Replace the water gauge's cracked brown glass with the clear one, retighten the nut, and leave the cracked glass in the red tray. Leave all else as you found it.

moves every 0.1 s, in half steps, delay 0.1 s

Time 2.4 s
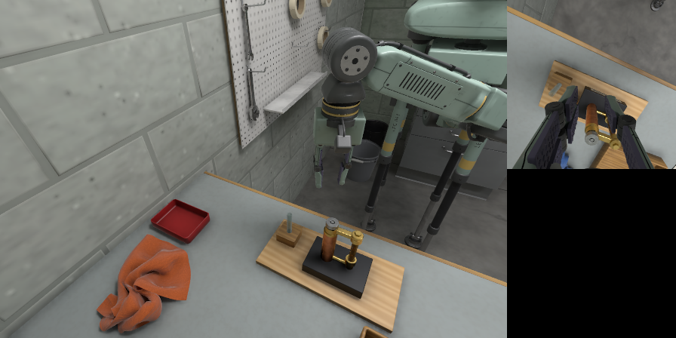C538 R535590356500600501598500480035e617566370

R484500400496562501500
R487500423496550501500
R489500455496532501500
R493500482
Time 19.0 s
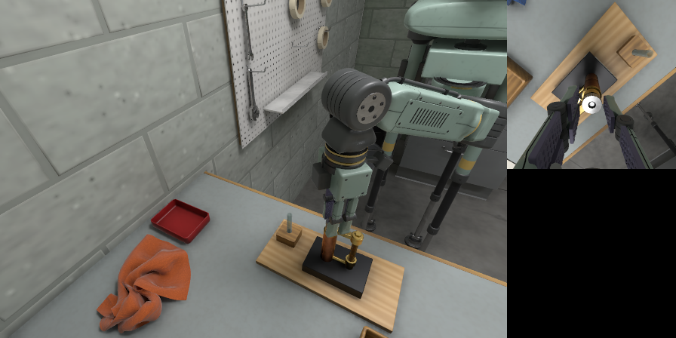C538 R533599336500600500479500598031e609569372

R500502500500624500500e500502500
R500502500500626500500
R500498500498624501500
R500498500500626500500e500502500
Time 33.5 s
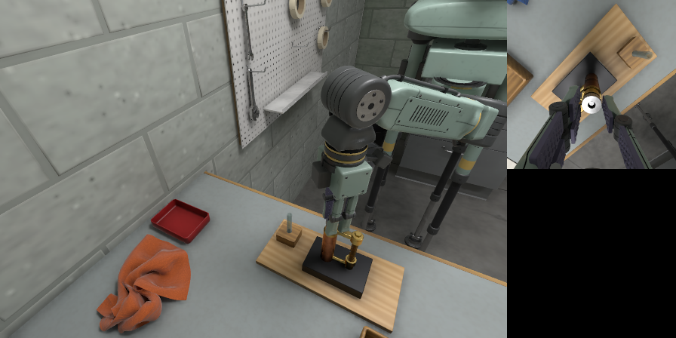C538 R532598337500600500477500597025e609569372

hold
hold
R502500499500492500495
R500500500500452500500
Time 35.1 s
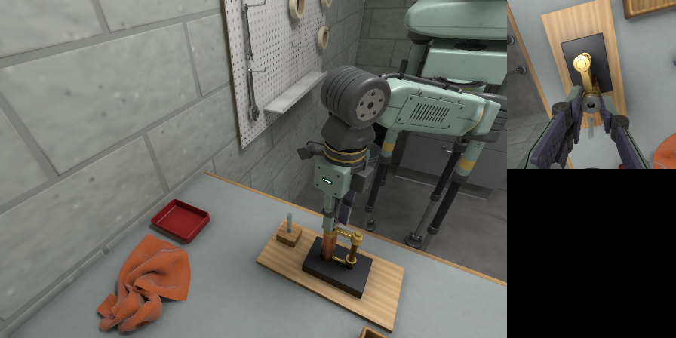C538 R533598336500600499429500429023e610567373

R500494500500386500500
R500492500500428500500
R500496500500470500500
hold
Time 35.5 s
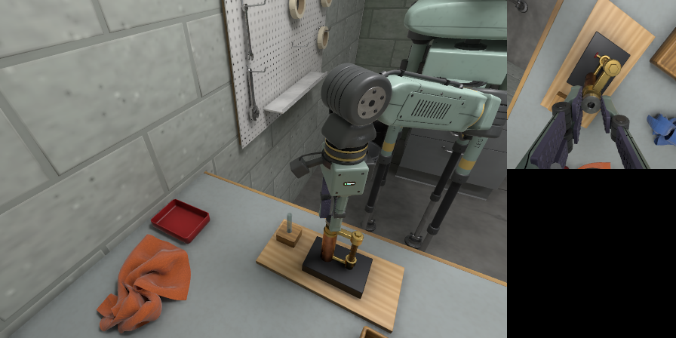C538 R533597337500600500504500400023e610565374

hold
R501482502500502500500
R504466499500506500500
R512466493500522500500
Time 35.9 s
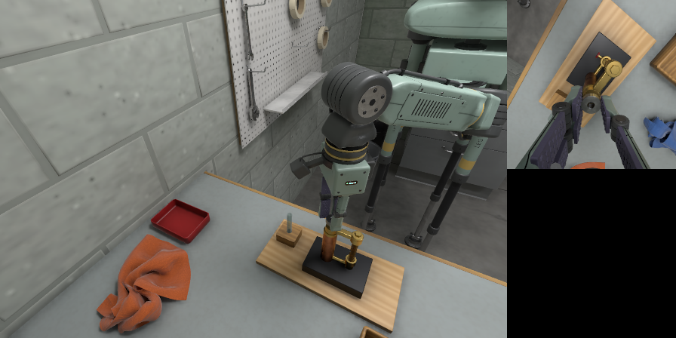C538 R533596337500600500507500400023e609565374

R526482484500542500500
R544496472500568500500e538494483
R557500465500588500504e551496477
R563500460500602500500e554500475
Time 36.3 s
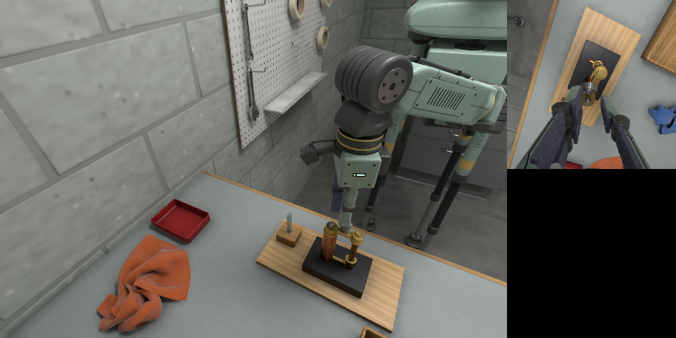C538 R538591334500600500478500402022e612563374

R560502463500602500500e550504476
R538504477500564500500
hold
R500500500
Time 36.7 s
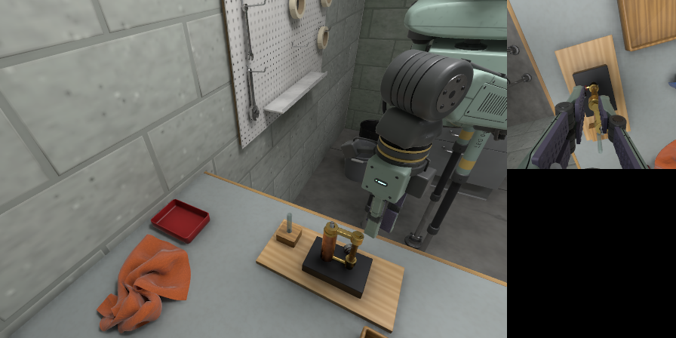C538 R549592327499600500425499434018e622564369

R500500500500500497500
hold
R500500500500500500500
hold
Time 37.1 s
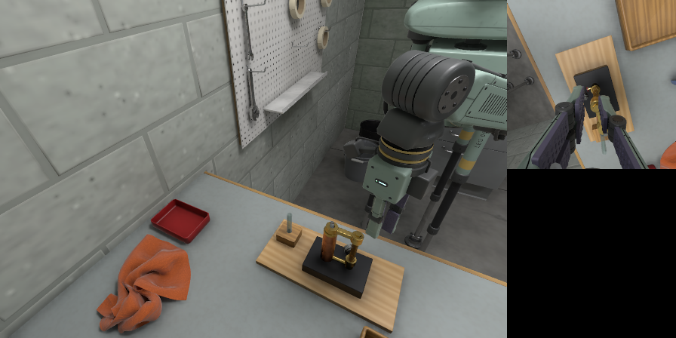C538 R549592327500600500424500435018e621564369

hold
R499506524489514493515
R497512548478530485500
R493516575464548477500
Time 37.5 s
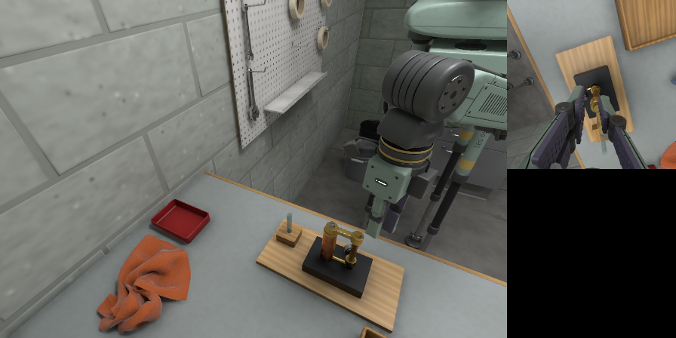C538 R549592328501600498422500437020e623563369

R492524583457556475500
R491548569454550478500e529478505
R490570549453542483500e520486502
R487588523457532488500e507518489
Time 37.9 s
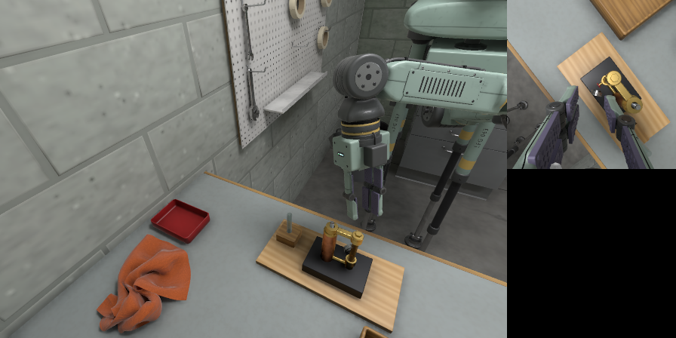C538 R547598343511593466405499468033e629559369

R487590506463522492500e494544479
R489580499472516494500e489540483
R492562499479512496500
R496532501489506499500
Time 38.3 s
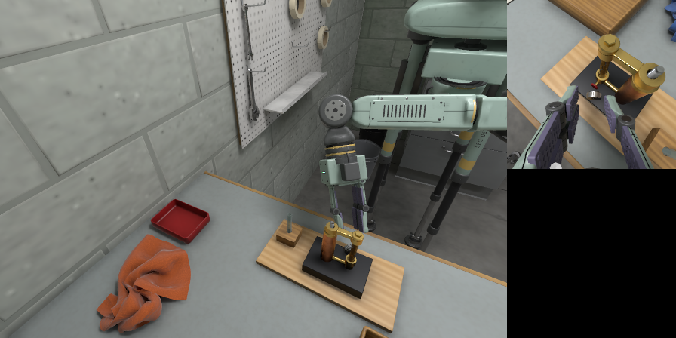C538 R545616345509580440401500486033e629564367

hold
hold
hold
R501510489
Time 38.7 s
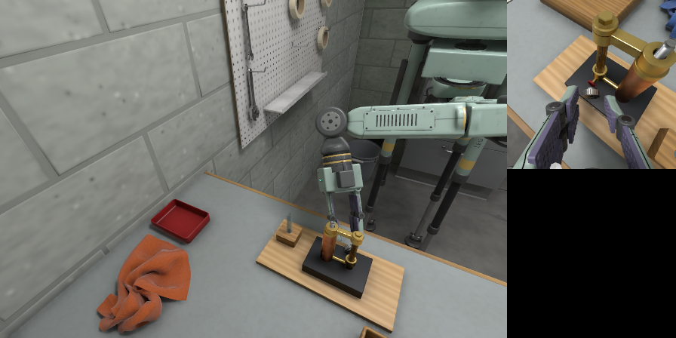C538 R545620346507577436401500489033e628566366

R502520480500498500500
R503526478
R501524482
R501516489
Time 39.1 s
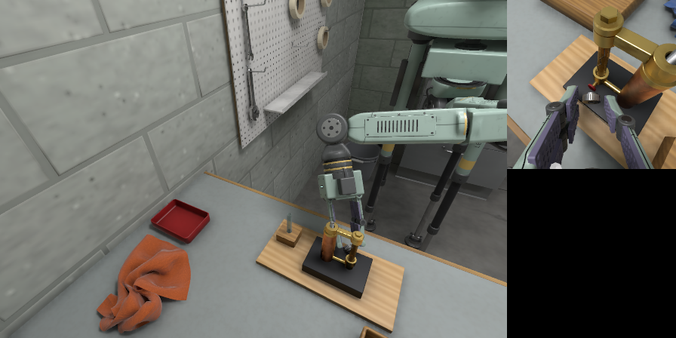C538 R545623342508577436401500488033e629568365

R501506494
hold
hold
R500500500500500500485
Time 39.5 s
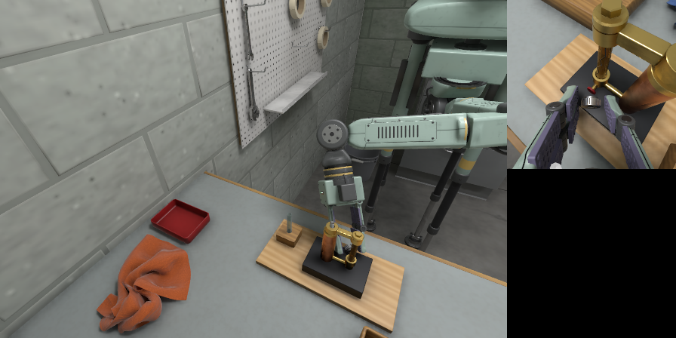C538 R545625341508577436401500488033e629569365

hold
hold
hold
hold
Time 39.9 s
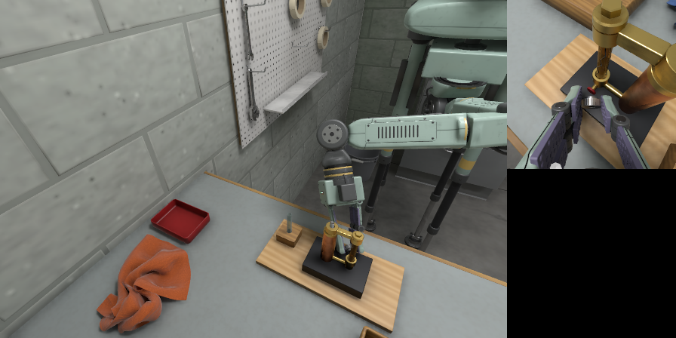C538 R545625341508577436401500488024e629569365

hold
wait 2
R500484510
R501470520501500502500e503480508
R507468515507506502500e521480504
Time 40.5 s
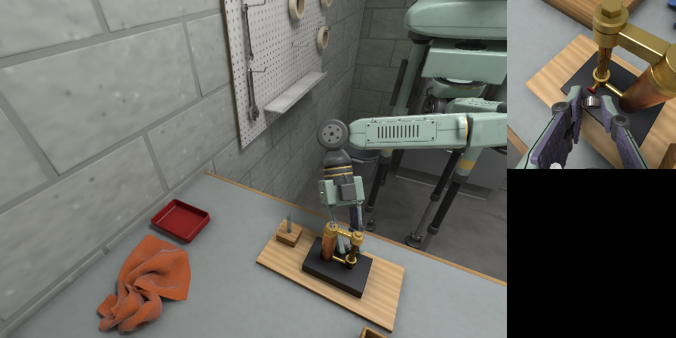C538 R545624341508577436401500488024e629569365

R517480502517516502500
R535490483530528499500
R550498473542542498500
R561500467550550496500
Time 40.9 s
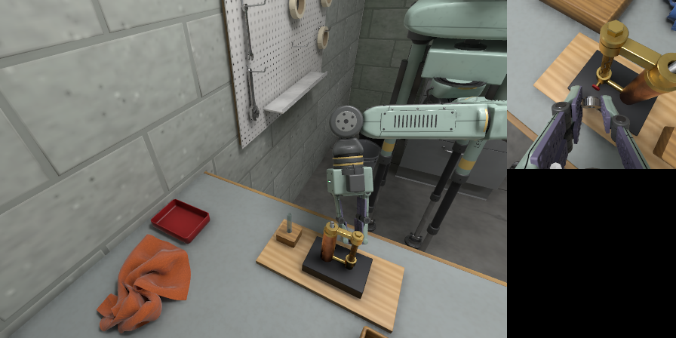C538 R548620342501583445400500499024e637567364

R564500462555554492500
R552502456554556485500e531540488
R535508451552556479500e477532490
R513514449546550474500e427524495
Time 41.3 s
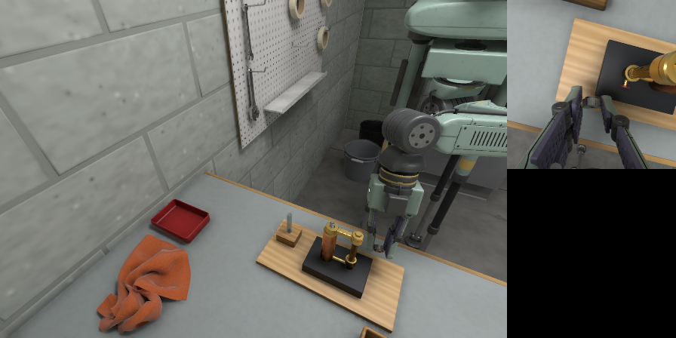C538 R561619335492598481406500535024e653576360

R494520448540546473500e385520500
R487524452533540474500e372508513
R489526460525532477500e377502522
R492528473515522483500e408506522
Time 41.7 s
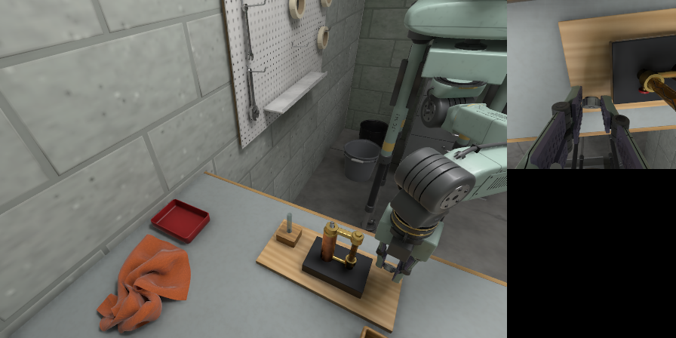C538 R561623324508599512423499564024e633580360

R496536485507514489500e449514513
R498532494
hold
hold
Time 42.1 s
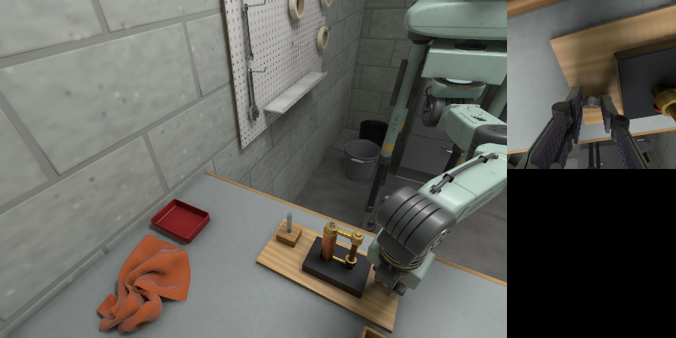C538 R560630321518597519430499572024e621583363

hold
hold
R502502499
R500504500
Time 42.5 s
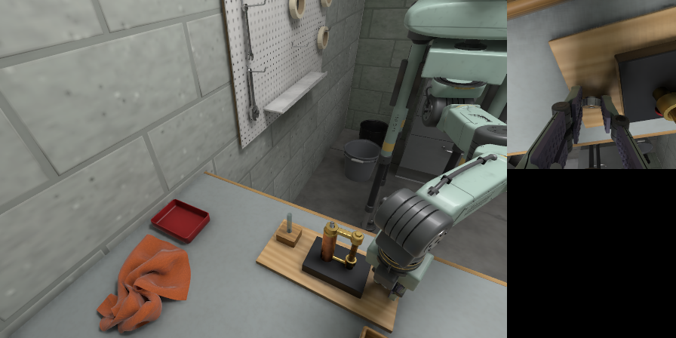C538 R560630320518597518430499572024e621583363

R500506500
R500506500
hold
hold
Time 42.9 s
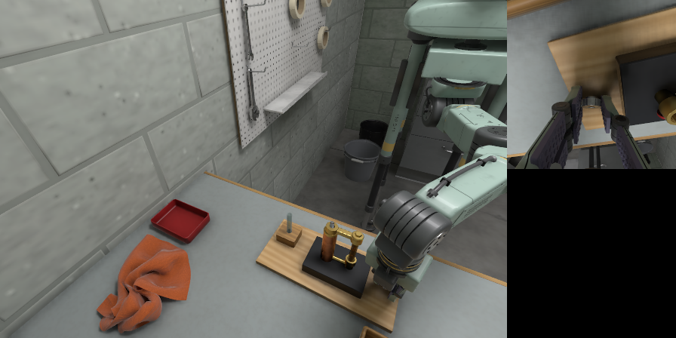C538 R560631320518597518430500572024e621583363

R500500500500500500510
hold
hold
hold
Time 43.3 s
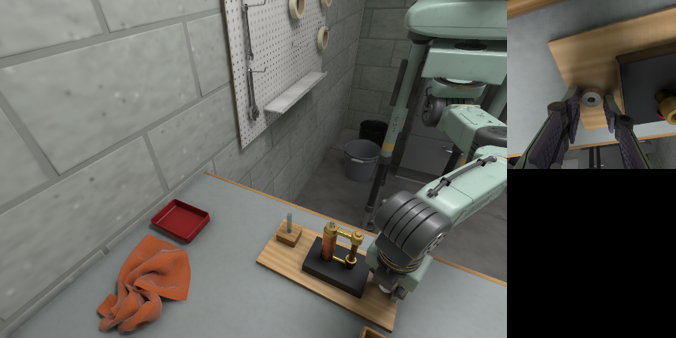C538 R560631320518597518430500572034e621583363

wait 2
R499482498490500510500
R499462498481500521500
R500442497474504526500
R500438500477512523500
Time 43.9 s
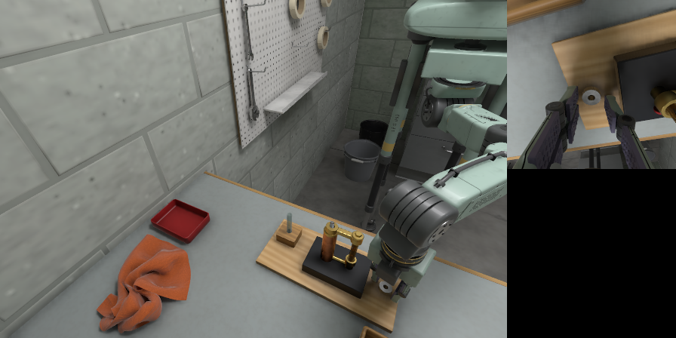C538 R560628320512599511430500572034e628581361

R497428500487528516500
R499416498495544509500e506460511
R499400498500560503500e479452519
R497392502500570500500e465452523
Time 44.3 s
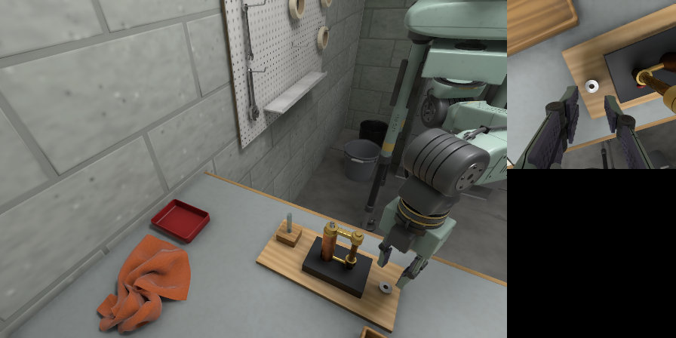C538 R560613320500600500444500583034e637574362

R483406511500572500500e452462523
R468430521500568500500e447472524
R442458536500570500500e437482524
R423482548500568500500e432494524
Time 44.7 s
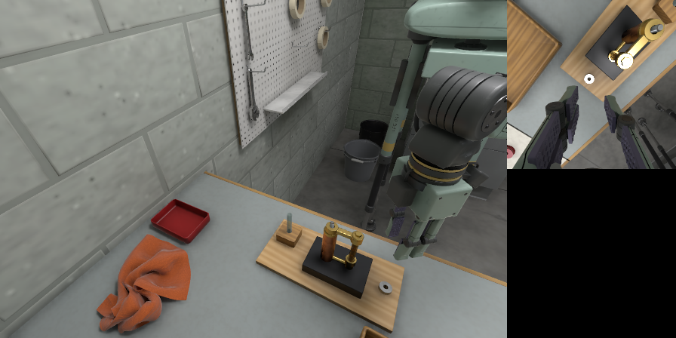C538 R557594322499600500490500600034e628565366

R410498554499568498500e423500528
R410502554499564498500e421502532
R424504545500552500500
R448502531500536500500
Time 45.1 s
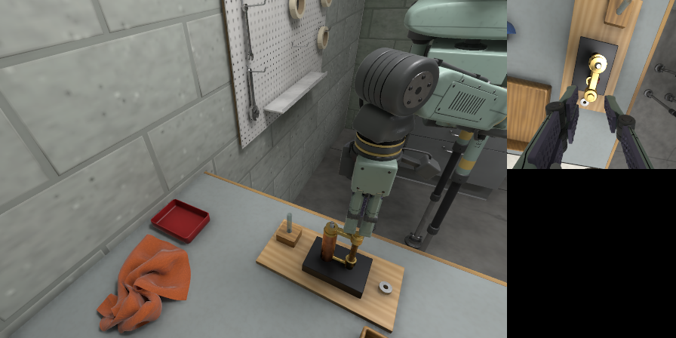C538 R540592332500600500537500593034e613565372

R474502516498520501500
hold
hold
hold
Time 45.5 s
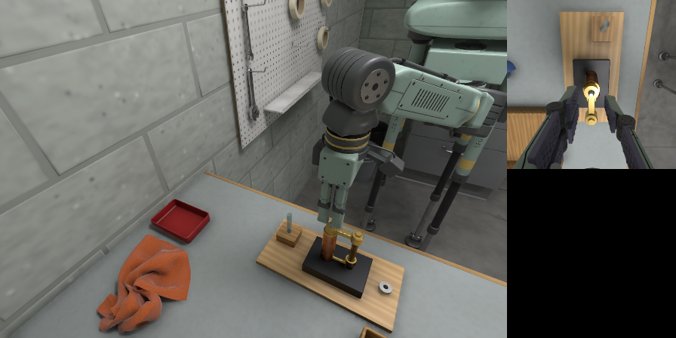C538 R533592337500600500553500585034e607565375

R497524500
R499546498
R500554497
R502546499
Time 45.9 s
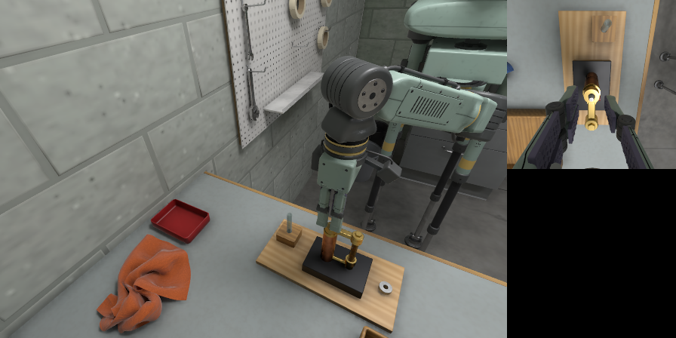C538 R532596337500600499552501585034e609568373

R501528502
hold
hold
hold
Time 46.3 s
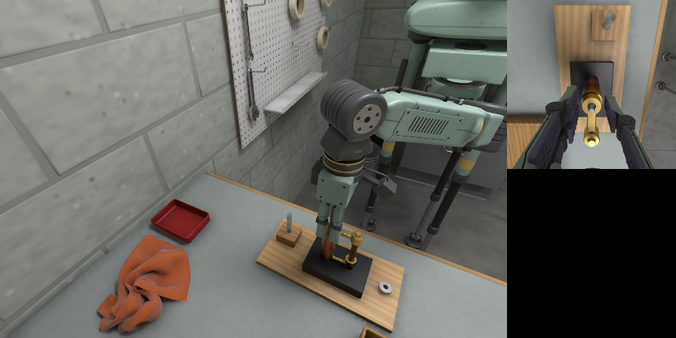C538 R533603337500600500552501585034e611571370

R500500500502500499481
hold
hold
hold
hold
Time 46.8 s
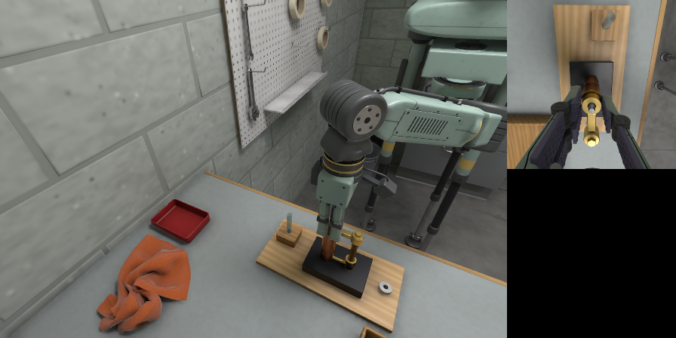C538 R533603337500600500552500585023e611571371

hold
hold
hold
hold
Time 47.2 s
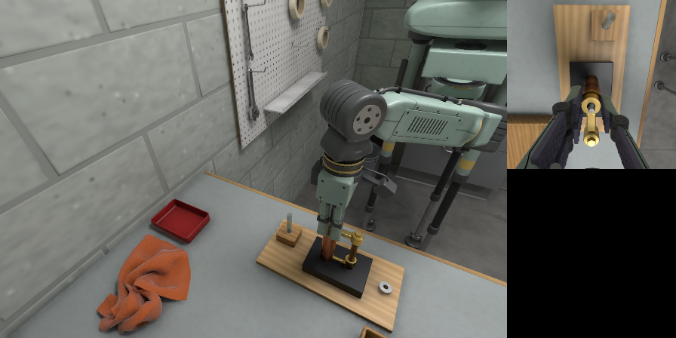C538 R533603337500600500552500585022e611571371

hold
R500492500
R499484498
R500478500
R500480500
R500486500500504500500e499488508
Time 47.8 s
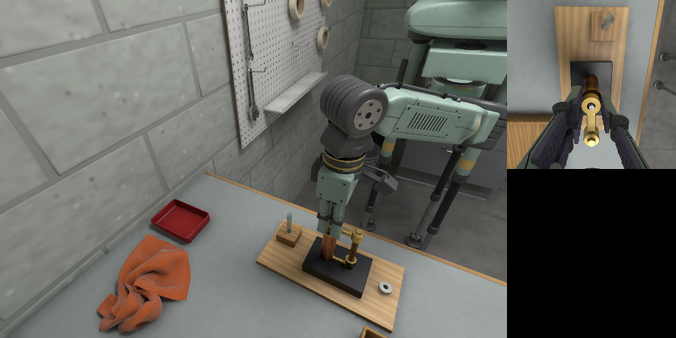C538 R533600337500600501552499585022e610570372

R500492500500514500500e499490506
R500496500500540500500e500496503
R500498500500570500500
R500500500500596500500
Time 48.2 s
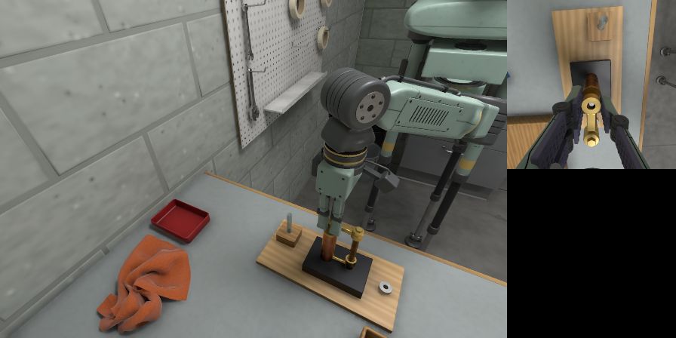C538 R533598337500600500563500578022e609568373

R500502500500612500500e502502499
R500504500500616500500
R500506500500618500500
R500512500500608500500
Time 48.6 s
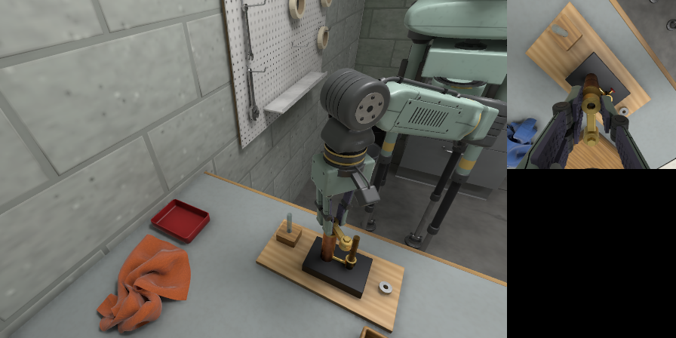C538 R533599337500600500599500516022e609569372

R500514500500590500500e509510495
R500512500501560502500e509504495
R500510500501536502500e508502497
R499508498500516500500
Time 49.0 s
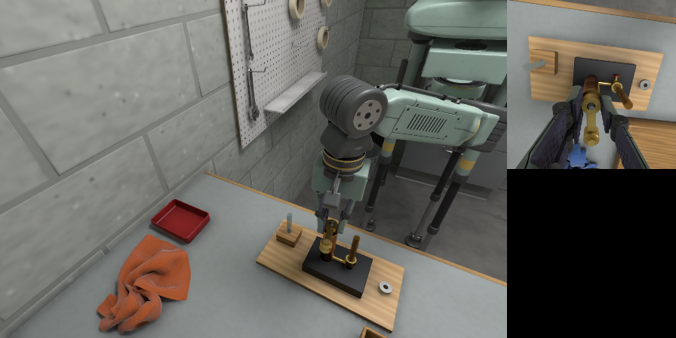C538 R533601337500600500591500458022e610571371

R500504500
hold
R500498500498500501500
hold
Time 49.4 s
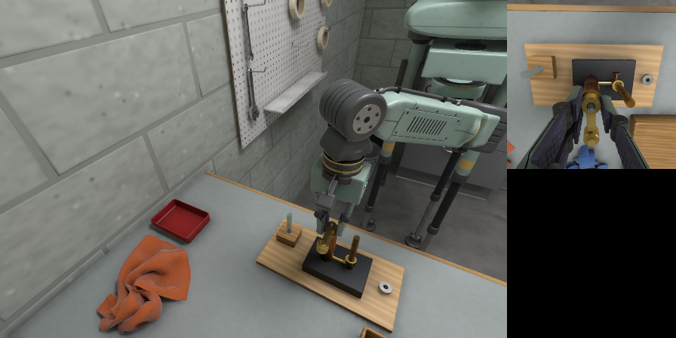C538 R532602337500600500585500448022e610571371

hold
R500500500500500500510
hold
hold
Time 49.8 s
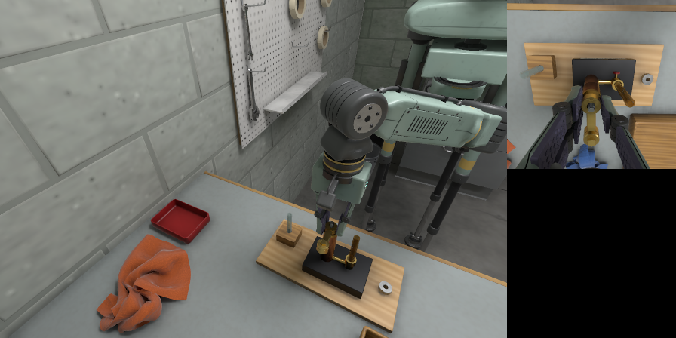C538 R533602336500600500585500448022e611571370

hold
hold
hold
R500476500
R500452500
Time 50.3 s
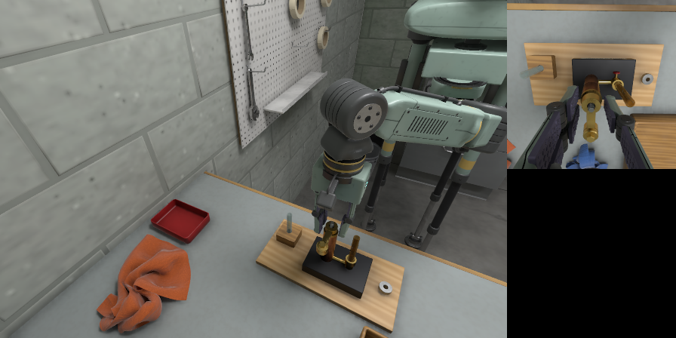C538 R533602336500600500585500448032e611571370

R503442500497500502500
R508452497491500505500
R520470489480500511500
R529484485471500518500e605488462
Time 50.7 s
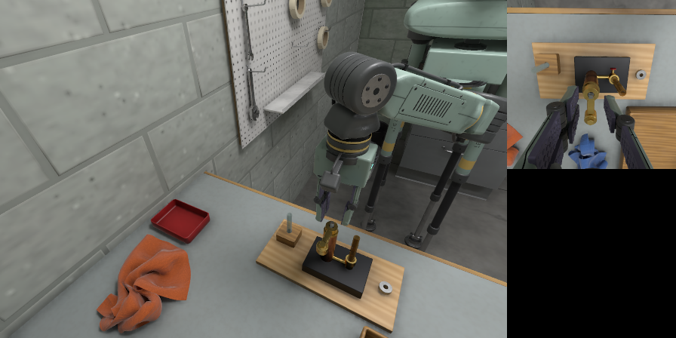C538 R533593336498600497585500448033e609567373

R541498480462500526500e637492454
R545502482454500529500
R540510486448500531500
R529516495447500532500e615540475
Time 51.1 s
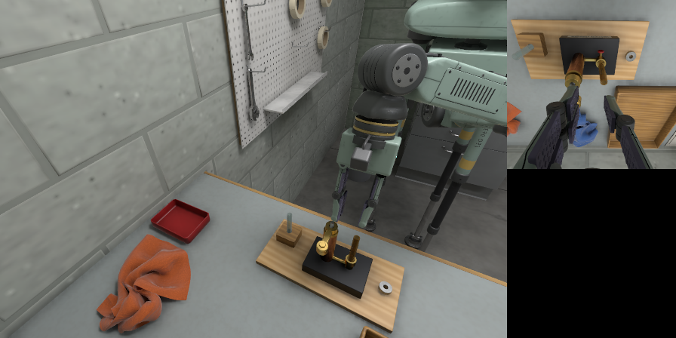C538 R539591333485596476585500448033e634565365

R518524503445502534500e596552480
R509528508443502535500e584546487
R507530512445502534500e567532495
R506528513447500532500
